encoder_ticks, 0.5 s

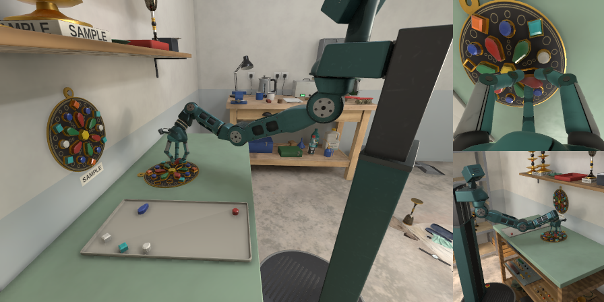R joints -14 58 55 47 -92 119, 634 240 48, 1 17 -99, -8 -98 -17, 24, tips 0 -18 151, 18 10 152, -19 11 152. Torso joints 511. Base. Camera -153 714 478, 63 -66 -40, -72 -69 0
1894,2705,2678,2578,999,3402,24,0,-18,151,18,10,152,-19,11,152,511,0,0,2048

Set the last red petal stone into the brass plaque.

1894,2701,2674,2576,1005,3396,9,0,-18,150,11,7,150,-13,8,150,511,0,0,2048
